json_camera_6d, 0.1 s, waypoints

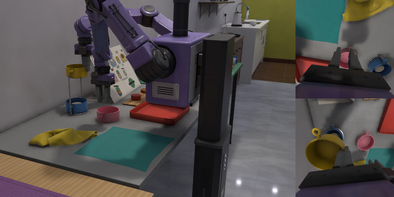R -301 -146 1604, 0 96 29, 98 6 -21, 4. L -198 6 1452, -1 95 30, -91 -13 38, 27. Base. Camera 577, 1 -95 -30
{"right": {"position": [-0.301, -0.146, 1.604], "rotation": [0.217, -0.288, 0.933, 0.976, 0.063, -0.208], "gripper": 0.004}, "left": {"position": [-0.198, 0.006, 1.452], "rotation": [-0.405, 0.268, -0.874, -0.914, -0.130, 0.384], "gripper": 0.027}, "base": [0.000, 0.000, 0.000]}

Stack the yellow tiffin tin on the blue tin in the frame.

{"right": {"position": [-0.312, -0.144, 1.607], "rotation": [0.220, -0.289, 0.932, 0.975, 0.076, -0.207], "gripper": 0.000}, "left": {"position": [-0.198, 0.006, 1.452], "rotation": [-0.396, 0.273, -0.877, -0.918, -0.129, 0.375], "gripper": 0.027}, "base": [0.000, 0.000, 0.000]}
